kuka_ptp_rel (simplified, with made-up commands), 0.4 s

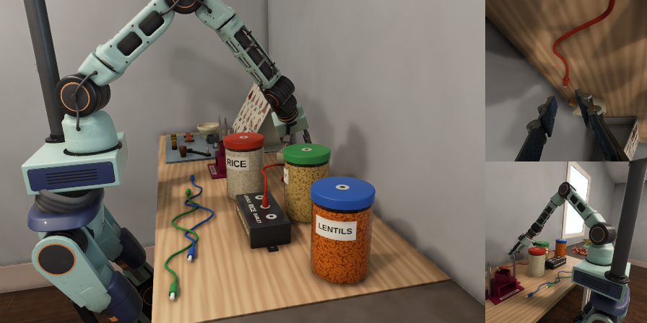R joints 13 45 13 99 61 26 41, 657 105 114, 40 49 -77, -91 27 -31, 38. Torso joints 382. Base. Camera 234 -1060 487, 18 93 -32, 98 -20 -4

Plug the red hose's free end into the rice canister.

PTP_REL {A1 -8.86, A2 8.70, A3 -7.03, A4 -10.70, A5 0.24, A6 4.08, A7 25.14}
